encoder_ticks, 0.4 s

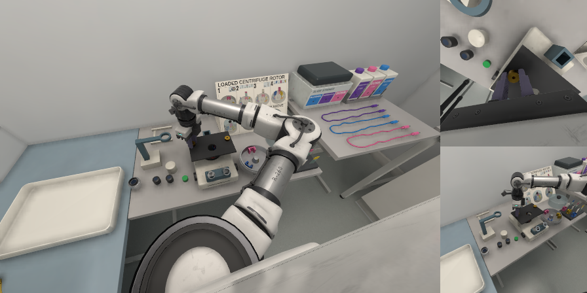R joints 61 92 -88 112 -88 91 4, 701 -38 936, 0 0 -100, 73 -68 0, 22. Torso joints 659. Base. Head -17 50. Camera 243 -23 1445, 61 -19 -77, -30 -95 0
2737,3091,1047,3318,1050,3087,2093,22,659,0,0,2048,1851,2621

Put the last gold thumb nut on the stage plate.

2737,3087,1041,3318,1045,3084,2092,0,659,0,0,2048,1852,2621
